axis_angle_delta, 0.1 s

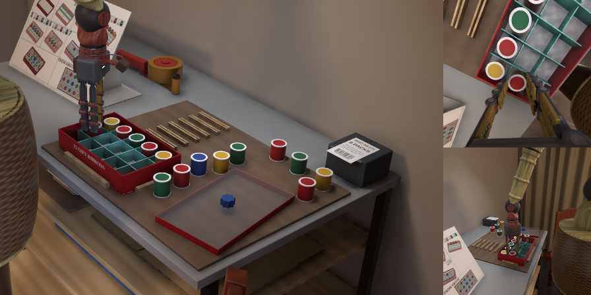R 432 11 75, -1 0 -100, -91 -41 1, 39. Base. Camera -626 -1236 913, 69 54 -49, 64 -76 7

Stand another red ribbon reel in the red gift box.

position: 0.0 0.0 -0.6; rotation: 0.40 -0.92 0.00 0.5; gripper: 5.4
base: 0.0 0.0 0.0
